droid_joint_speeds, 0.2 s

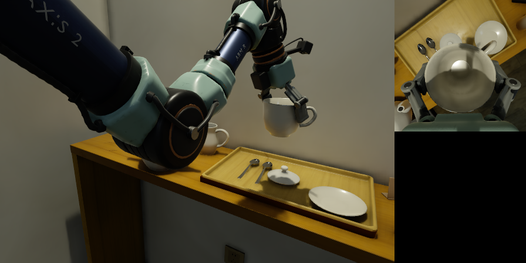R joints 5 41 88 -13 -105 -159, 605 -99 1100, 38 -25 -89, -53 -85 1, 89. Torso joints 347. Base. Camera 25 -224 1234, 81 51 -31, 54 -84 2

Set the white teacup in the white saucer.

[0.16, -0.04, -0.15, 0.08, 0.21, -0.08, 0.18, 0.000, 0.000, 0.000, 0.00]
